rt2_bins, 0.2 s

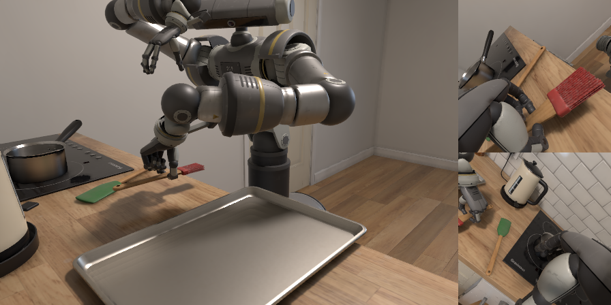R 467 5 254, 0 0 -100, 100 0 0, 81, tips 13 -10 103, 18 89 104, 3 90 105, -11 90 102, -24 88 86. L 624 207 35, 0 0 -100, 3 100 0, 6, tips 14 -26 90, 15 -52 91, 5 -37 56, -8 -33 51, -18 -33 46. Camera 1010 820 307, -66 -70 -29, -72 69 -3

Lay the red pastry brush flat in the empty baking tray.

0 128 128 128 128 128 128 0 128 128 128 128 128 128 128 128 128 128 128 128 128 128 128 128 128 128 128 128 128 255 128 128 128 128 128 128 128 128 127 128 128 128 128 128 128
